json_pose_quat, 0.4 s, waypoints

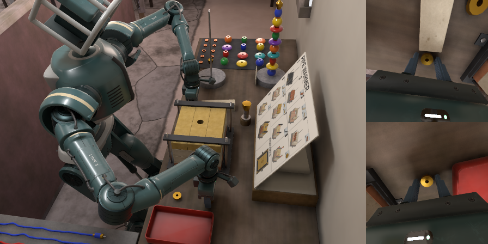R 455 -224 1, 0 0 -100, -1 -100 0, 40. L 327 247 0, 1 1 -100, 0 -100 -1, 40. Base. Camera 572 -861 955, -20 71 -68, 98 19 -9
{"right": {"position": [0.455, -0.224, 0.001], "rotation": [0.000, -1.000, 0.004, 0.001], "gripper": 0.040}, "left": {"position": [0.327, 0.247, 0.000], "rotation": [0.004, -1.000, 0.000, -0.005], "gripper": 0.040}, "base": [0.000, 0.000, 0.000]}

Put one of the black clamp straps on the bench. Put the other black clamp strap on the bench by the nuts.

{"right": {"position": [0.454, -0.224, 0.030]}, "left": {"position": [0.327, 0.248, 0.027]}}
